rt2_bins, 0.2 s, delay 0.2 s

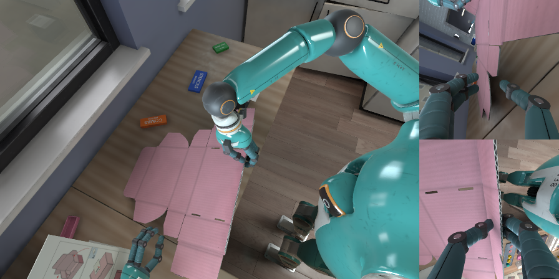R 402 66 218, -32 2 -95, -93 -20 31, 0, tips 0 1 143, 12 13 146, -12 16 144. L 522 360 96, 18 -96 -23, -44 13 -89, 36, tips 0 27 145, 12 -26 146, -12 -25 147. Base. Camera 326 319 824, 28 -38 -88, -85 -52 -4

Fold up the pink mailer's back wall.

0 128 128 128 128 128 128 255 128 128 128 128 128 128 128 128 128 120 119 124 128 128 128 201 128 124 128 128 132 128 128 133 128 128 128 128
